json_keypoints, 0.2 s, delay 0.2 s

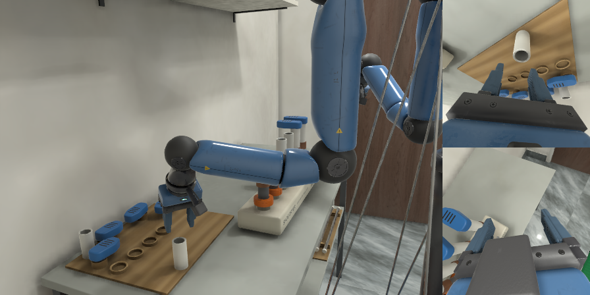R 489 -398 314, 65 -29 -71, -40 -91 0, 94. L 351 433 126, 37 -9 -92, 21 98 -1, 49. Base. Camera -384 793 542, 80 -54 -27, -57 -82 -5
{"right": {"points": [411.2, -363.6, 398.7, 511.8, -345.7, 313.7, 465.7, -450.0, 313.8]}, "left": {"points": [306.5, 443.2, 237.2, 358.2, 466.4, 125.9, 343.7, 398.9, 126.5]}, "base": [0.0, 0.0, 0.000]}

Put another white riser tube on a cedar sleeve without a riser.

{"right": {"points": [411.3, -363.7, 398.6, 511.8, -345.9, 313.6, 465.8, -450.2, 313.7]}, "left": {"points": [301.2, 449.6, 232.2, 352.3, 473.4, 120.8, 337.9, 405.9, 121.2]}, "base": [0.0, -0.1, 0.000]}
